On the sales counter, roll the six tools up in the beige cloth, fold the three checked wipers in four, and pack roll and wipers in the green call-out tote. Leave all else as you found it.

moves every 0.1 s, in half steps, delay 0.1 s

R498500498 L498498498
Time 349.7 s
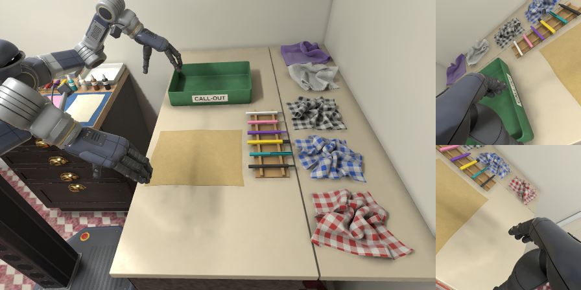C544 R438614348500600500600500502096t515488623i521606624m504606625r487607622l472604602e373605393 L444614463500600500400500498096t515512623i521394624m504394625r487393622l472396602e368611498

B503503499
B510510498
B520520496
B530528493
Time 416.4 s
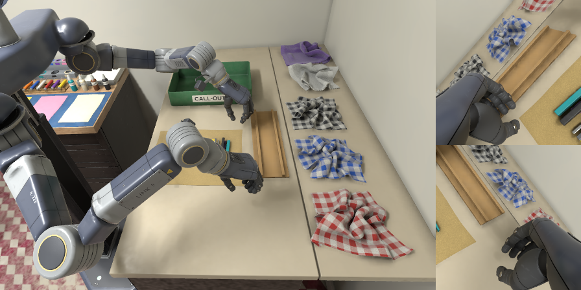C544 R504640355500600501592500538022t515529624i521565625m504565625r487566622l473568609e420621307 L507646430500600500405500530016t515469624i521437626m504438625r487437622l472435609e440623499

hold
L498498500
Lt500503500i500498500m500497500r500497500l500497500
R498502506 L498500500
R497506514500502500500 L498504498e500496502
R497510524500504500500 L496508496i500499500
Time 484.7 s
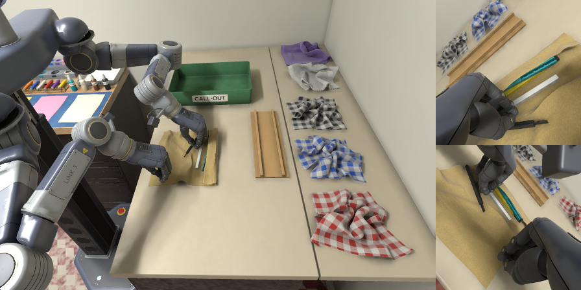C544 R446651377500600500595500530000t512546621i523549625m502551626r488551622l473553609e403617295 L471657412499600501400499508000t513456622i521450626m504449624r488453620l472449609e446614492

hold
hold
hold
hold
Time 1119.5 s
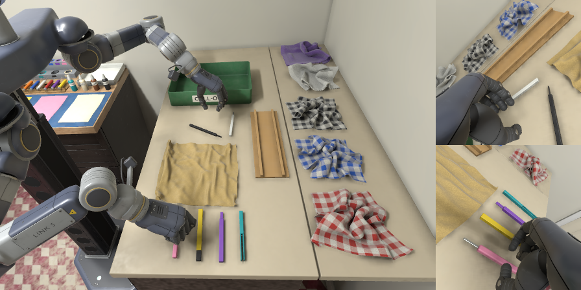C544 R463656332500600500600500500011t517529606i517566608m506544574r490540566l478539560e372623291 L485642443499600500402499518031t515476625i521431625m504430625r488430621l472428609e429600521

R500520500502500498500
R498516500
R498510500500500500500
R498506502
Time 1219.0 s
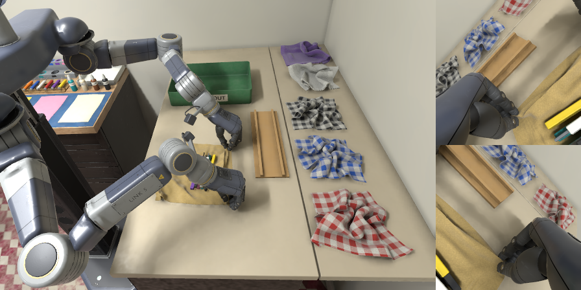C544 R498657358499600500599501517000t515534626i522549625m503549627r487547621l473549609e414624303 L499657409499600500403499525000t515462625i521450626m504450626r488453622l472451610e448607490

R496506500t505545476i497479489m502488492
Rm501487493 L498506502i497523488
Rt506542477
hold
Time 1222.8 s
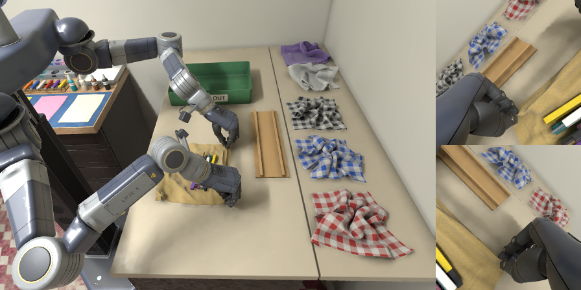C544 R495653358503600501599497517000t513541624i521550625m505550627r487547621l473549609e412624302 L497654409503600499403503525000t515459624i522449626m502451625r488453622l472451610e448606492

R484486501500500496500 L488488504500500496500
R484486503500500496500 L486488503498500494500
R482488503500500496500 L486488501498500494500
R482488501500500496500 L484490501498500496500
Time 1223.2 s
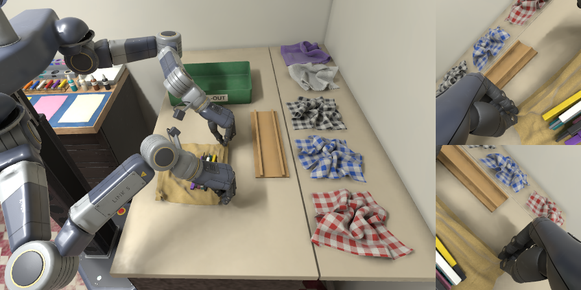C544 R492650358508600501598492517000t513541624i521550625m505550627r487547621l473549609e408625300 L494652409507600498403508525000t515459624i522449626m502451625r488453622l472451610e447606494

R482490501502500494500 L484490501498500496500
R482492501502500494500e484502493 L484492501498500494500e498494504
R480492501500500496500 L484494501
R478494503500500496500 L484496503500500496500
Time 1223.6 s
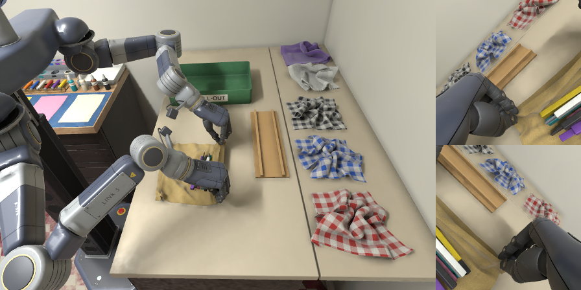C544 R488648358512599502598488516000t513541624i521550625m505550627r487547621l473549609e405625299 L491650409511599497404511525000t515459624i522449626m502451625r488453622l472451610e446605496

R478496503500500496500 L482496503498500494500
R480496501500500496500 L482496501498500494500
R480496501500500496500 L484498501
R482496503500500496500 L484498501500500496500
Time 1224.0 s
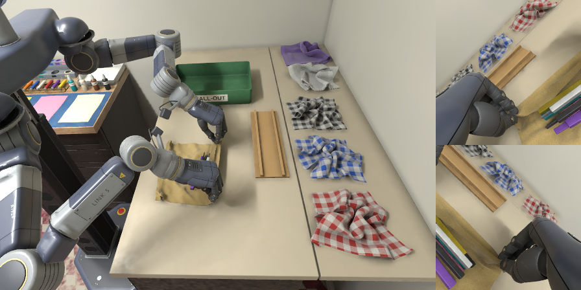C544 R484648359514599502598485516000t513541624i521550625m505550627r487547621l473549609e402627298 L488649409514599496404515525000t515459624i522449626m502451625r488453622l472451610e446606497

R486496501500500496500 L486498503
R488498502 L490498502498500498500
L494498502
R496500502
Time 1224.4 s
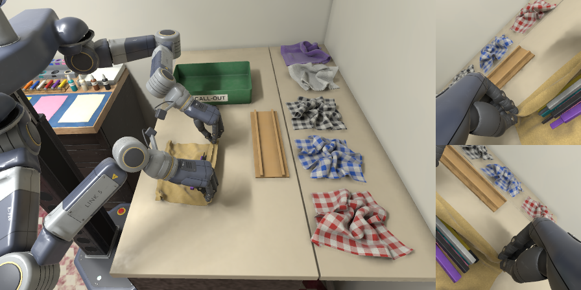C544 R482647359517599502597483516000t513541624i521550625m505550627r487547621l473549609e399628297 L486649409516599496405517524000t515459624i522449626m502451625r488453622l472451610e446606497

hold
hold
hold
R496498500500500498500
hold
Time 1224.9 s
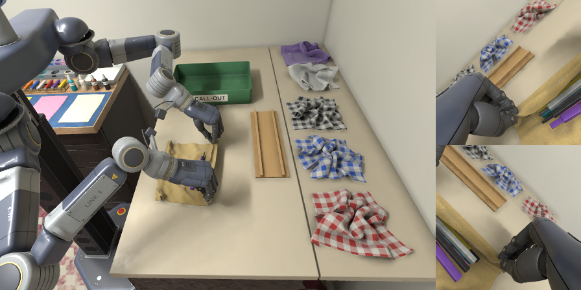C544 R482647359517599502597483516000t513541624i521550625m505550627r487547621l473549609e398629297 L486649409516599496405517524000t515459624i522449626m502451625r488453622l472451610e446606497

hold
hold
R500498502
hold
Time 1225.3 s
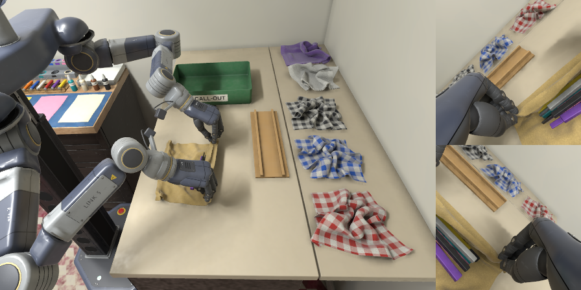C544 R482647359517598503597483516000t513541624i521550625m505550627r487547621l473549609e398629297 L486649409516599496405517524000t515459624i522449626m502451625r488453622l472451610e446606497

hold
hold
hold
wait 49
R496500502 L496498502500500498500
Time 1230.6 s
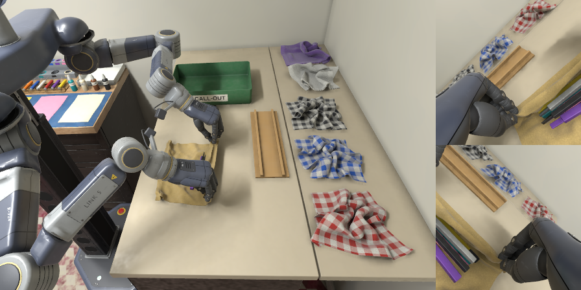C544 R482647359517598502597483516000t513541624i521549625m505550627r487547621l473549609e398629297 L486649409516599496405517524000t515459624i522449626m502451625r488453622l472451610e446606497

R494500502 L494498502
R492498502 L492500502
R490498502502500498500 L490500502
R486498501 L488498502500500498500
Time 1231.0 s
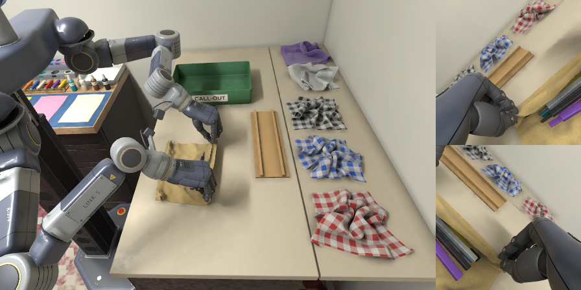C544 R481647359517598503597482516000t513541624i521550625m505550627r487547621l473549609e398629297 L485649409517598496405518525000t515459624i522448626m502451625r488453622l472451610e446606497

R484498501500500498500 L486498501
R484500501500500496500 L486498501498500498500e500494500
R484500501e486502497 L486498501498500496500e500496502
R484500501500500498500 L486498501
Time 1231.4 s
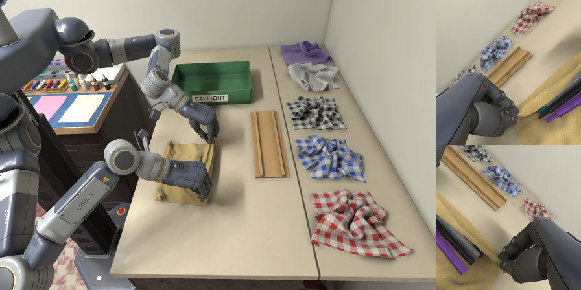C544 R477648359520598504597480516000t513541624i521549625m505550627r487547621l473549609e394631297 L482649409519598495405520524000t515459624i522448626m502451625r488453622l472451610e445606498

R486500501500500498500 L486500501500500498500
R486502503500500498500 L486502501500500498500
R484502501500500498500 L486502501
R484504501500500498500 L486502501500500498500
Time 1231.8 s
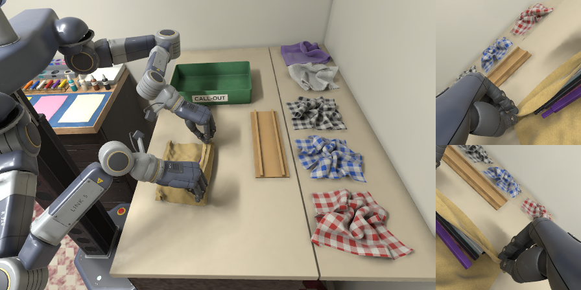C544 R475648359521598504596478516000t513541624i521549625m505550627r487547621l473549609e390632297 L480649409521598495405521524000t515459624i522448626m502451625r488453622l472451610e445607498

R486504501500500496500 L486502501498500496500
R486504501 L486502501
R486504501502500498500 L488504504500500498500
R488504502 L490504502500500498500
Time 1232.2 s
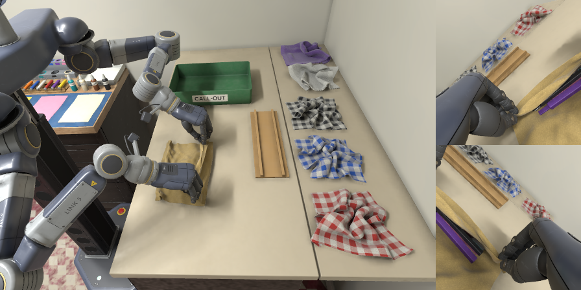C544 R472649359523597504596476516000t513541624i521549625m505550627r487547621l473549609e386635297 L477650410523597494406523524000t515459624i522448626m502451625r488453622l472451610e445608498

R490504502500500498500 L490502502
R492502502 L492500502500500498500
R494500502 L494500502
R496500502
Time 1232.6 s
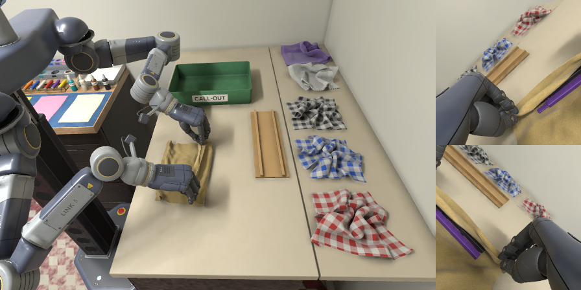C544 R471650359524597505596475516000t513541624i521549625m505550627r487547621l473549609e384636298 L476650410524597494406524524000t515459624i522448626m502451625r488453622l472451610e445608498

hold
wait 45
R496500502 L496500500
R492502502498500502500 L492502500500500502500
R490504502498500504500 L490504502500500506500
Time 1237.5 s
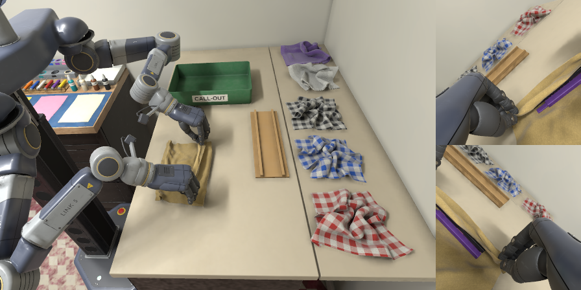C544 R470650359524597505596476516000t513541624i521549625m505550627r487547621l473549609e384636298 L476651410524597494406524524000t515459624i522448626m502451625r488453622l472451610e445609498

R490504504500500506500 L488504502500500506500
R490504504500500508500 L488504502502500506500
R490506504498500508500 L488504500502500506500e504490496
R490506502498500508500 L490504500502500508500e502494496
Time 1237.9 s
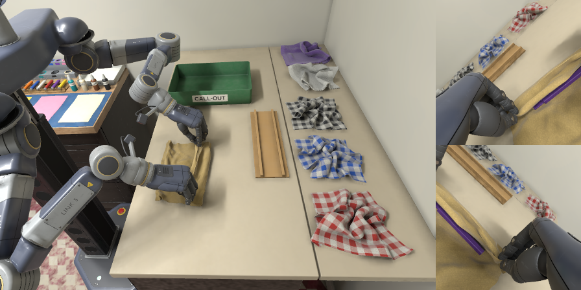C544 R468652360519598504597480516000t513541624i521549625m505550627r487547621l473549609e385635297 L473652410519598495405520525000t515459624i522448626m502451625r488453622l472451610e445609498

R490506502498500508500 L490506500502500508500e500504498
R492508504498500508500 L492508502502500508500e500504498
R494508504500500508500 L494508502502500508500e502498498
R494506502500500508500 L494506500502500508500e502500496
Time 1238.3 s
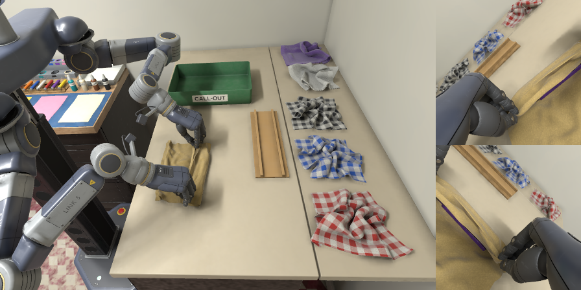C544 R466654360513599502598487517000t513541624i521549625m505550627r487547621l473549609e388634297 L471654409512599496404513525000t515459624i522448626m502451625r488453622l472451610e446608497

R496504502498500506500 L494504500
R496502502 L496502502502500502500
hold
R498498500500500500500
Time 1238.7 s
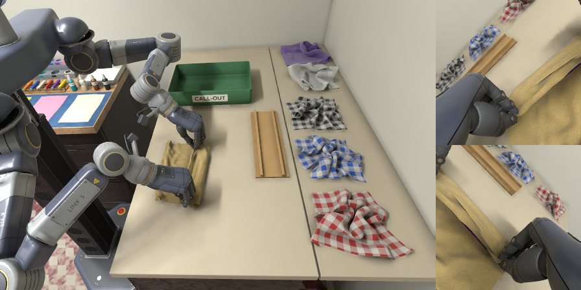C544 R466655360509600501598491517000t513541624i521549625m505550627r487547621l473549609e389633297 L470655409509600498404509525000t515459624i522448626m502451625r488453622l472451610e446609496

L498500500
hold
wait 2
Rt507538479
Rt506532484i498484492m500490493r500503501l499503500 Lt505468483i497519491m503507496r499497500l500497500
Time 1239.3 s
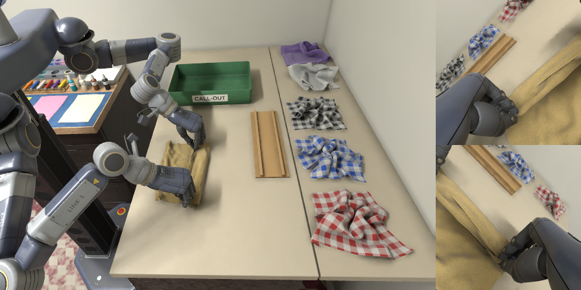C544 R466655360509600501598491517000t513541624i521549625m505550627r487547621l473549609e389633297 L470655409509600498404509525000t515459624i522448626m502451625r488453622l472451610e446609496

Rt503511494i499499498m499502497r500508500l499507500 Lt502489494i499501498m502496499r499491501l499490501
Rt502490500i500514501m499514500r499518501l499518500 Lt500510500i499488500m501487501r499483500l499483500
Rt502484501i500517500m501516499r500514500 Lt500516500i499485499m500483500r500482500l500483500
Rt503481502i500517500m501515499r501508499l500510500 Lt500519501i499485499m501483500r501487500l501488499
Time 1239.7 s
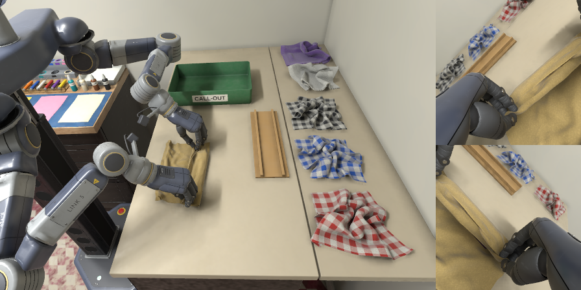C544 R466655360509600501598491517010t515536623i521560626m504561626r487561622l472563610e389633297 L470655409509600498404509525009t515464624i521440626m503440625r487439622l471436610e446609496

Rt501489501i500509499m501507499r501507499l501507500 Lt500511501i499492500m501491500r501494500
Rt500497500i500502500m500502500r500505500l501504500 Lt500503500i500498500m500498500
Rm500499500 Li500501500
hold
